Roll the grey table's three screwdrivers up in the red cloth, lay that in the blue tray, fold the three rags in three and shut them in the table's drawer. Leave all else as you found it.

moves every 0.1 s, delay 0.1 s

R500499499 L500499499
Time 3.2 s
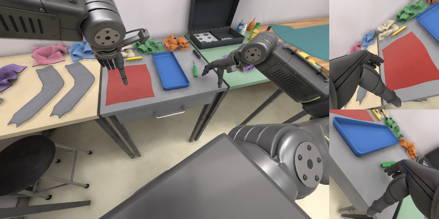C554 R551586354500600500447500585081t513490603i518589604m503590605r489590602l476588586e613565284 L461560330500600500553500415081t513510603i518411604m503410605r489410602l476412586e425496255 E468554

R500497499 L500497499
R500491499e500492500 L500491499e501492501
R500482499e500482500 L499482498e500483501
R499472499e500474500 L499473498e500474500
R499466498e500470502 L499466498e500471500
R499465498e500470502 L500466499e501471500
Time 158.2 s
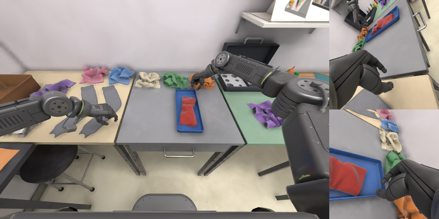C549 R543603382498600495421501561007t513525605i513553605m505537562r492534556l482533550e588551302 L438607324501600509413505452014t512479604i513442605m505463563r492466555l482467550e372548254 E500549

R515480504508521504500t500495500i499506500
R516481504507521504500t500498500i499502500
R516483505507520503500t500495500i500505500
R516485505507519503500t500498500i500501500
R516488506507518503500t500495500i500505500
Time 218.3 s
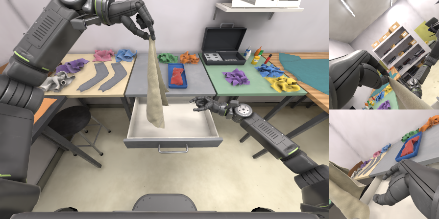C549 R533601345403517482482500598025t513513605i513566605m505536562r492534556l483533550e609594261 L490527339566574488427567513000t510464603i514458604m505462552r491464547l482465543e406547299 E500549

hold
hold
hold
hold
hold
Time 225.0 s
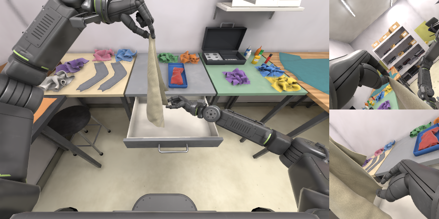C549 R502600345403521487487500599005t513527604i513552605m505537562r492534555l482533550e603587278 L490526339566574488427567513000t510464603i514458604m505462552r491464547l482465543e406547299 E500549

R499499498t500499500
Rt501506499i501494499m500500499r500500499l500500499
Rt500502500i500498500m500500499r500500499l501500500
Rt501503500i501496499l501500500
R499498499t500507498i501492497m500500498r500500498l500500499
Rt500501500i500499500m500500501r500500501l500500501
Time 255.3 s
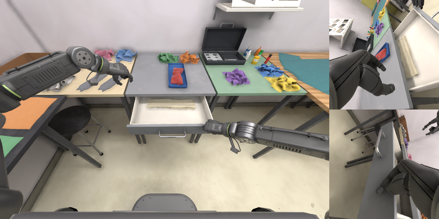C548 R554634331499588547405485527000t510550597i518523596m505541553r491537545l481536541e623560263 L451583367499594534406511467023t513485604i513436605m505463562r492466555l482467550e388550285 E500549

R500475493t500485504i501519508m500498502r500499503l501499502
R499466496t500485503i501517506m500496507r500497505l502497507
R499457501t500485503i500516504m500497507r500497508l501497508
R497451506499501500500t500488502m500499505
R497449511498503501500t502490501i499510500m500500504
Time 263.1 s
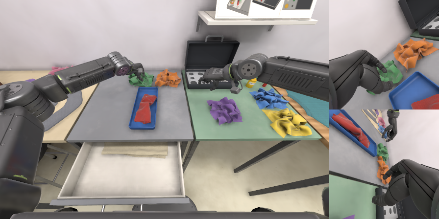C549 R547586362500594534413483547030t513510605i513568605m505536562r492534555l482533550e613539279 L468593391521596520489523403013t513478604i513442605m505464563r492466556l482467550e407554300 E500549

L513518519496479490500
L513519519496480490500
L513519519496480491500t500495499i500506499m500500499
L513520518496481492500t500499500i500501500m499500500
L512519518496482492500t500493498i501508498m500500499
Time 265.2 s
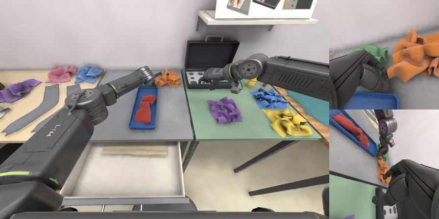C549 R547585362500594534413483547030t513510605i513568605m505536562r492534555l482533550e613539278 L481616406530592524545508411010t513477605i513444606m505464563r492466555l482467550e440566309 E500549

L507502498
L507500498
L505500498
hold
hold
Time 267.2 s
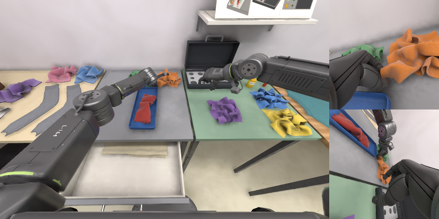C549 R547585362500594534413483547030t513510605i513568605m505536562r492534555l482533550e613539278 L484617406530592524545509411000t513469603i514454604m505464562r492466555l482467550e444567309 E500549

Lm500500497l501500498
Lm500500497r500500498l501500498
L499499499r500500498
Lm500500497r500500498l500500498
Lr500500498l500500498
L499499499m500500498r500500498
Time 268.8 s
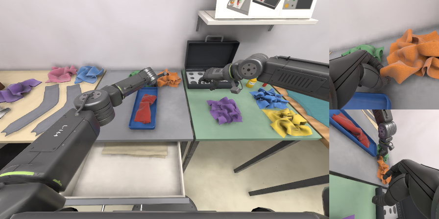C549 R547585362500594534413483547030t513510605i513568605m505536562r492534555l482533550e613539278 L484617406530592524545508411000t513466603i515456603m505462553r491464547l482465543e445567309 E500549

hold
L499499498
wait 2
L500490497502504500500
L502481497504508500500
L503473497506512499500
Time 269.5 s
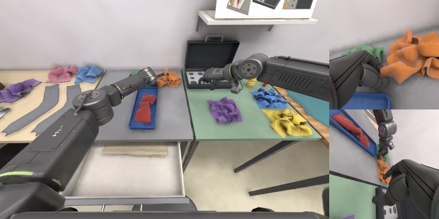C549 R547585362500594534413483547030t513510605i513568605m505536562r492534555l482533550e613539278 L484616406530592524544509411000t513466603i515456603m505462553r492464547l482465543e444567309 E500549

L504469497506513499500
L505468496506514499500
L505467496507515499500e481487500
L506466496508517499500
L506465495509519499500
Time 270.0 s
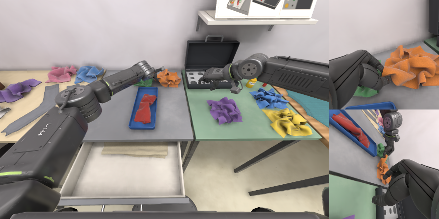C549 R547585362500594534413483547030t513510605i513568605m505536562r492534555l482533550e613539278 L486604406535590526526517405000t513466603i515456603m505462553r492464547l482465543e435563309 E500549

L507465494509520499500
L508464494509521499500
L509463494510521499500
L510462493510522498500
L509462493510522498500
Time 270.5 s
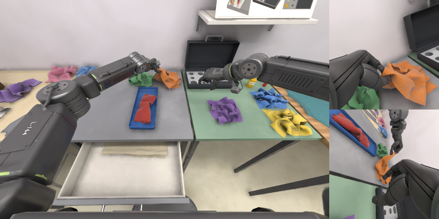C549 R547585362500594534413483547030t513510605i513568605m505536562r492534555l482533550e613539278 L490589404543586526499529404000t513466603i515456603m505462553r492464547l482465543e428558308 E500549

L510462492510522498500
L510462491511522499500
L509462490511523499500
L508462489511523499500
L508462488510523499500t501491497
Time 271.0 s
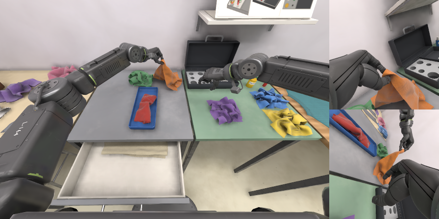C549 R547585362500594534413483547030t513510605i513568605m505536562r492534555l482533550e613539278 L495574401552582523471542414000t513466603i515456603m505462553r492464547l482465543e425556308 E500549

L508462486510522499500
L509462484510522499500
L508463483510521498500
L507464482510521498500
L507466481510520499500
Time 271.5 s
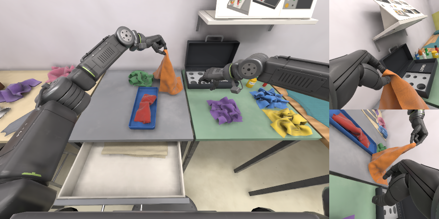C549 R547585362500594534413483547030t513510605i513568605m505536562r492534555l482533550e613539278 L498559396560579517448553433000t513466603i515456603m505462553r492464547l482465543e428556308 E500549

L506467481510520499500e512485503
L506467480509519499500e512484503
L506468480508518499500
L505470481507517499500
L505473482507515499500
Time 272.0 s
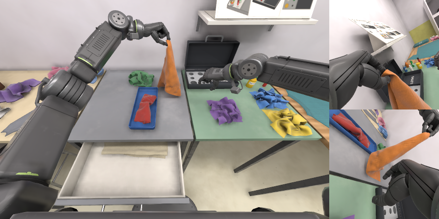C549 R547585362500594534413483547030t513510605i513568605m505536562r492534555l482533550e613539278 L501546388564576510434561456000t512466603i515456603m505462553r492464547l482465543e432551309 E500549

L503481486505511499500
L501489491
hold
hold
hold
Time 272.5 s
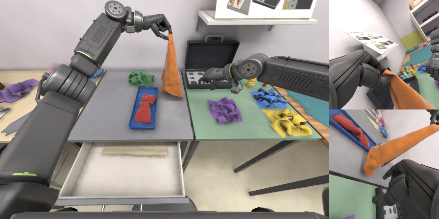C549 R547585362500594534413483547030t513510605i513568605m505536562r492534555l482533550e613539278 L503540384566575506430564468000t512466603i515456603m505462553r492464547l482465543e436548310 E500549

hold
hold
hold
hold
hold
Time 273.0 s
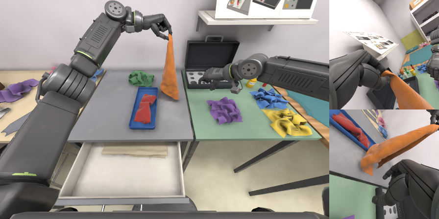C549 R547585362500594534413483547030t513510605i513568605m505536562r492534555l482533550e613539278 L503540384566575506430564468000t512466603i515456603m505462553r492464547l482465543e436548310 E500549

hold
hold
hold
hold
hold
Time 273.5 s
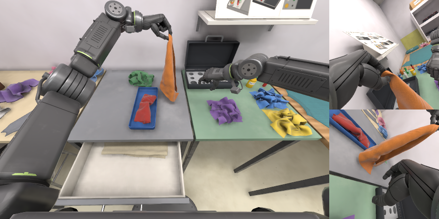C549 R547585362500594534413483547030t513510605i513568605m505536562r492534555l482533550e613539278 L503540384566575506430564468000t512466603i515456603m505462553r492464547l482465543e436548310 E500549

hold
hold
hold
hold
hold
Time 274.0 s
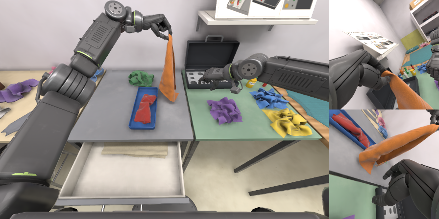C549 R547585362500594534413483547030t513510605i513568605m505536562r492534555l482533550e613539278 L503540384566575506430564468000t512466603i515456603m505462553r492464547l482465543e436548310 E500549

hold
hold
hold
hold
hold
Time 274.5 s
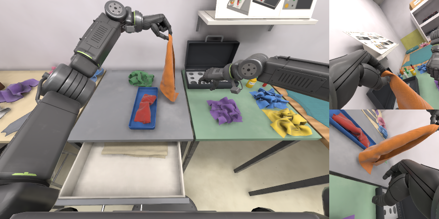C549 R547585362500594534413483547030t513510605i513568605m505536562r492534555l482533550e613539278 L503540384566575506430564468000t512466603i515456603m505462553r492464547l482465543e436548310 E500549

hold
hold
hold
hold
hold
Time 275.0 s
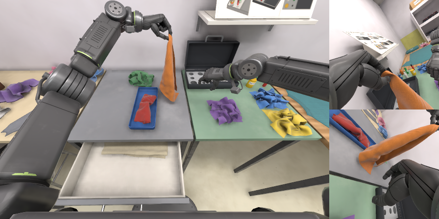C549 R547585362500594534413483547030t513510605i513568605m505536562r492534555l482533550e613539278 L503540384566575506430564468000t512466603i515456603m505462553r492464547l482465543e436548310 E500549

hold
hold
hold
hold
hold
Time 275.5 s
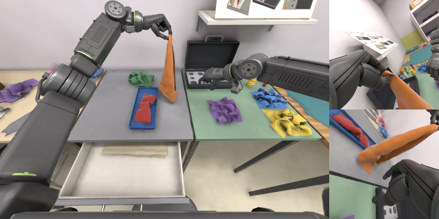C549 R547585362500594534413483547030t513510605i513568605m505536562r492534555l482533550e613539278 L503540384566575506430564468000t512466603i515456603m505462553r492464547l482465543e436548310 E500549

hold
hold
hold
hold
hold
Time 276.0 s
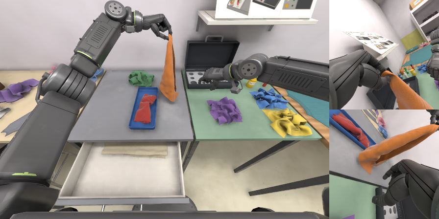C549 R547585362500594534413483547030t513510605i513568605m505536562r492534555l482533550e613539278 L503540384566575506430564468000t512466603i515456603m505462553r492464547l482465543e436548310 E500549

hold
hold
hold
hold
hold
hold
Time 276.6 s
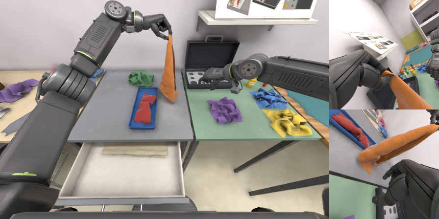C549 R547585362500594534413483547030t513510605i513568605m505536562r492534555l482533550e613539278 L503540384566575506430564468000t512466603i515456603m505462553r492464547l482465543e436548310 E500549

hold
hold
R499499499499504504500
R500500499498507508500
R500501499497511512500t500507499i500494499
R500501499496512514500t500502500i500498500
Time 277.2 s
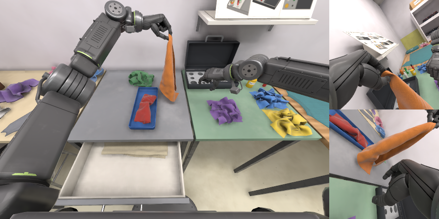C549 R547586362497594533417479551029t513510605i513568605m505536562r492534555l482533550e613539278 L503540384566575506430564468000t512466603i515456603m505462553r492464547l482465543e436548310 E500549

R499502500496513515500t500510499i501490499m500500499
R499502500496514515500t500501500i500499500m500500501
R498503501496514515500t500499500i500501500m500500501
R497502501496514516500t499497500m500500501
R496503501496515517500t500498500
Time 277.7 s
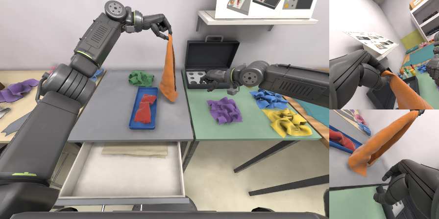C549 R547587362483594529434467567022t513515604i513563605m505536563r492534555l482533550e615541276 L503540384566575506430564468000t512466603i515456603m505462553r492464547l482465543e436548310 E500549

R496503501495515517500t500501500i500499500
R496504501495516518500t500501500i500499500
R496504501495516518500t500502500i500498500
R496505502495517518500t500506499i500495499m500500499
R495505502495517519500t500502500i500498500
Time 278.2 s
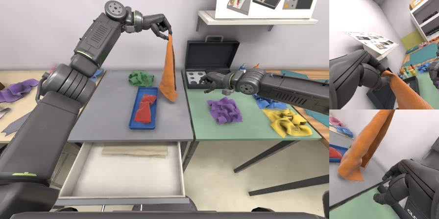C549 R545588363467590528459459581022t513515604i513563605m505536563r492534555l482533550e616544275 L503540384566575506430564468000t512466603i515456603m505462553r492464547l482465543e436548310 E500549

R494505502495517519500t500506499i500494499
R494505502495517519500t501513498i501488498m500500498r500500498l500500498
R494505503495517519500t500502500i500498500m500500501r500500501l501500500
R494506503495518519500t500497501i500503501r500500501l500500501
R492507504495518519500l500500501
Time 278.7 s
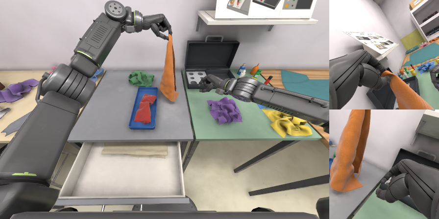C549 R543591364451581531490459591008t513525603i513555604m505536561r492533555l482533549e617555274 L503540384566575506430564468000t512466603i515456603m505462553r492464547l482465543e436548310 E500549

R492507504496518519500
R490507505496517519500t500498500
R488507506496517519500e489524509
R486507508495516519500
R484508510495516518500
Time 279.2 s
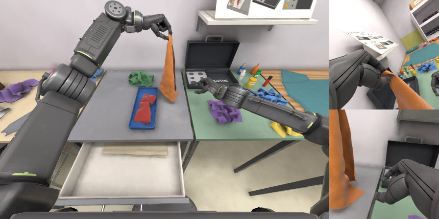C549 R539593367440569540522467592017t513519604i513560605m505536563r492533556l482533550e615566275 L503540384566575506430564468000t512466603i515456603m505462553r492464547l482465543e436548310 E500549

R483508511495516517500
R482509511496516517500t500501500
R481509512496515516500i499500500
R480509512496515516500
R480508512496514515500t500505499i500495499m500500499r500500499
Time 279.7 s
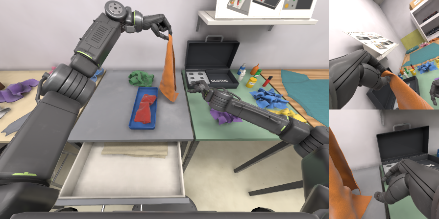C549 R532597372434557549548482586016t513519604i513560605m505536563r492533556l482533550e608575281 L503540384566575506430564468000t512466603i515456603m505462553r492464547l482465543e436548310 E500549

R480508512496514515500t500500501i500499500r500501500
R481508512497513514500t500499500
R482507511497512513500
R487505507t500499500m500500501
Rr500499500
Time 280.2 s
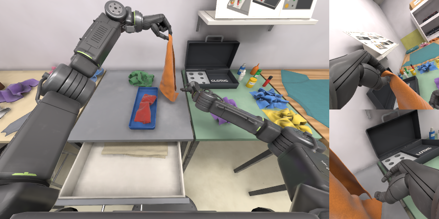C549 R524600378433547558565498576015t513520604i513559605m505536562r492534555l482533550e597585286 L503540384566575506430564468000t512466603i515456603m505462553r492464547l482465543e436548310 E500549

R498501500500502501500
hold
R500499499
hold
R497500500e498498503
R493502501e495499505
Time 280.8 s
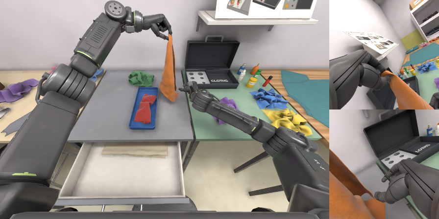C549 R523600378434545560567500574016t513519605i513559605m505536563r492533555l482533550e594586287 L503540384566575506430564468000t512466603i515456603m505462553r492464547l482465543e436548310 E500549

R490504503
R487506504
R486506505
R486507506
R486507507
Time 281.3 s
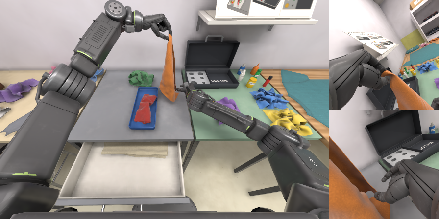C549 R519602380434545560567500574016t513519605i513559605m505536563r492533555l482533550e591587289 L503540384566575506430564468000t512466603i515456603m505462553r492464547l482465543e436547310 E500549

R487507508
R488507509
R490506509
R492505507
hold
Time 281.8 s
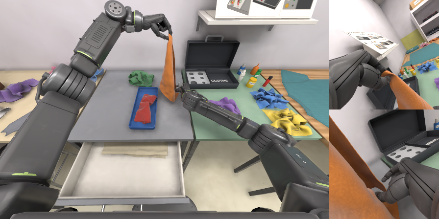C549 R514606384434545560567500574016t513519605i513559605m505536563r492533555l482533550e585589292 L503540384566575506430564468000t512466603i515456603m505462553r492464547l482465543e436548310 E500549

hold
hold
hold
hold
hold
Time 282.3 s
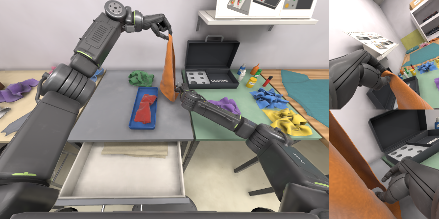C549 R513606385434545560567500574016t513519605i513559605m505536563r492533555l482533550e584589292 L503540384566575506430564468000t512466603i515456603m505462553r492464547l482465543e436548310 E500549

hold
R499498499
hold
hold
R500499499
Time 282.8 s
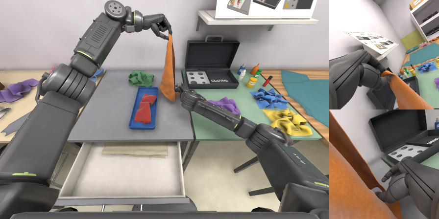C549 R513606385434546560567500574016t513519605i513559605m505536563r492533555l482533550e584589293 L503540384566575506430564468000t512466603i515456603m505462553r492464547l482465543e436548310 E500549

hold
hold
Rt500502500i500498500
Rt500505499i500496499m500500499
Rt500502500i500499500m500501500
Rt500502500i500499500
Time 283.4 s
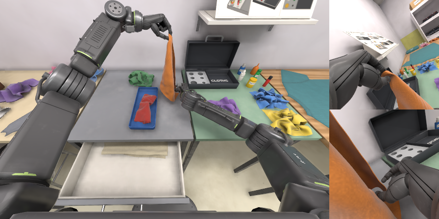C549 R513606385434545560567500574012t513522604i513557605m505536562r492533555l482533550e584589293 L503540384566575506430564468000t512466603i515456603m505462553r492464547l482465543e436548310 E500549

R500498499t501505499i501495499m500500499r500501499
Rt500501500i500498500m500500501r500501500
Rt500504499i500496499m500500499
Rt499499501i499502501m500500501r500500501
Rt500501500i500499500
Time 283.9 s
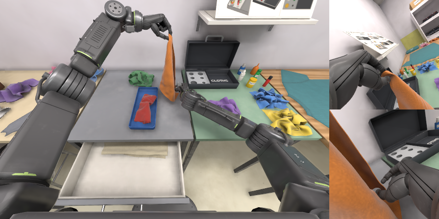C549 R513606385434546560567500574007t513525604i513554605m505537562r492534555l482533550e584589293 L503540384566575506430564468000t512466603i515456603m505462553r492464547l482465543e436548310 E500549

R501499500t501506499i501495499m500500499r500500498l501500499
Rt500501500i500497500m500501500r500499500l501500500
Rt500503499i500497499m500500499r500500499
R500499499t499498501i499503501m500500501r500500501l500500501
Rt500501500i500499500
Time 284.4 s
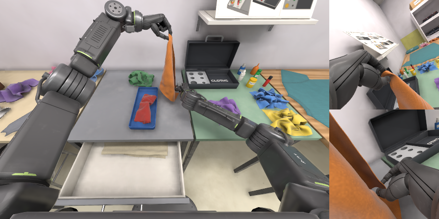C549 R514606385434546560567500574003t513528604i513551604m505537562r492534555l483533550e584589293 L503540384566575506430564468000t512466603i515456603m505462553r492464547l482465543e436548310 E500549

Rt501506499i501494499m500500499r500500499l500500499
Rt500499500i500500501m499500500r500500501l500499500
Rt500502500i500499500m499500500r500500499l500499500
Rt499498501i499502501m500500501r500500501l500500501
R500498499t500501500i500498499
Rt500506498i501493498m501500498r500500499l500501499
Rt500502500i500497500m501500500r499500500l501500500
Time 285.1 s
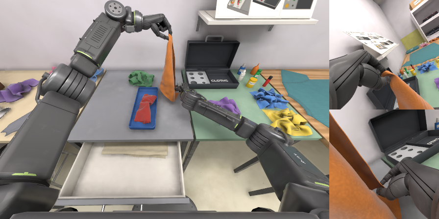C549 R514606385434546560567500574002t513529604i513550605m505537562r492534556l482533550e584589293 L503540384566575506430564468000t512466603i515456603m505462553r492464547l482465543e436548310 E500549

Rt500503499i500498499m500500499r500500499l500500499
Rt501507498i501495498m500500498r500500498l500500498
Rt501512495i502489495l500500498
Rt501511496i502490496m500500497r500500497l501500498
Rm500500497l501501498
R500499499r500500498
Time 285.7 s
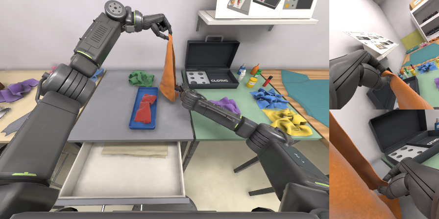C549 R514605385434546560567500574000t513534603i514545604m506537559r492534553l482533548e584589293 L503540384566575506430564468000t512466603i515456603m505462553r492464547l482465543e436548310 E500549

Rm500500497r500500498l500500498
Rr500500498l500500498
Rm500500497r500500498
Rr500500498l500500498
Rm500500498r500501498l500501498
Rm500501498
R502495498500499498500 L497497497501500501500
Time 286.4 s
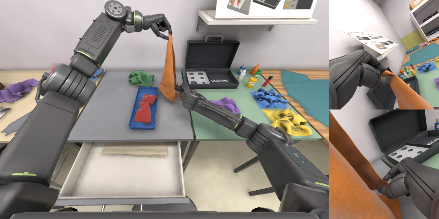C549 R514605385434546560567500574000t513535603i515545604m506537554r492534548l482534543e584589293 L503540384566575506430564468000t512466603i515456603m505462553r492464547l482465543e436548310 E500549

R507489496501496494500r500501499 L493492494503501504500
R511481493502493490500e518480501 L487488491505501506500
R514476491503492486500 L484485489506501508500
R515474489504491484500r499501499 L483484487507502509500
R515473489504490483500 L482484487507502510500
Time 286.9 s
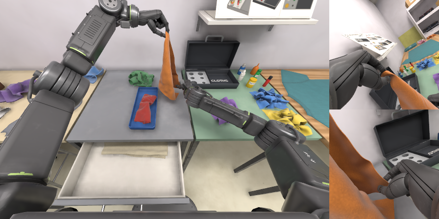C549 R517600383436552556561491579000t513535603i515545604m506538553r492535547l482535543e589584293 L499537382561579510426561471000t512466603i515456603m505462553r492464547l482465543e433546309 E500549

R515471489504489483500 L482485487508502510500
R515469489504489482500 L481488487508502510500
R515468488504489481500 L481490486509502510500
R515468487504489481500e520468495 L480492486509502511500
R515467487504488480500e519467494 L480494486509502511500
